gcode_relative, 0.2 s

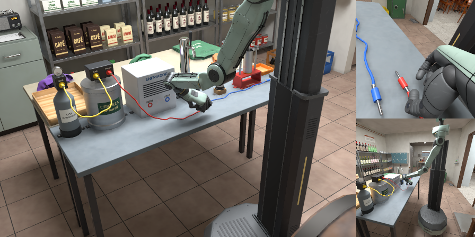R 131 -460 33, -21 -32 -92, -83 55 0, 13, tips 22 34 129, 23 80 130, 8 52 90, -13 49 80. Base. Camera 757 1101 947, -26 -82 -50, -94 33 -4

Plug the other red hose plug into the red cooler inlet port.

G91 G1 X-0.4 Y-1.3 Z-3.4 A0.1 B0.0 C-0.3 S13.1
